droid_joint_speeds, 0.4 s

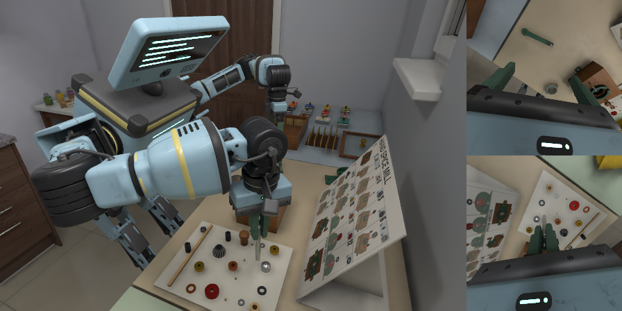R joints 138 40 -96 81 103 -97 89, 579 -264 180, 0 -1 -100, -74 -68 1, 9. L joints 151 52 -107 111 111 -91 86, 464 259 182, 0 -1 -100, 50 -87 1, 110. Torso joints 372. Base. Camera 704 -645 577, -37 80 -48, 91 41 -3

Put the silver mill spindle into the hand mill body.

[-0.01, -0.40, 0.07, 0.21, 0.09, 0.06, -0.17, 1.00, 0.00, 0.00, 0.00, 0.00, 0.00, 0.00, 0.00, 0.00, 0.002, 0.000, 0.000, 0.000]
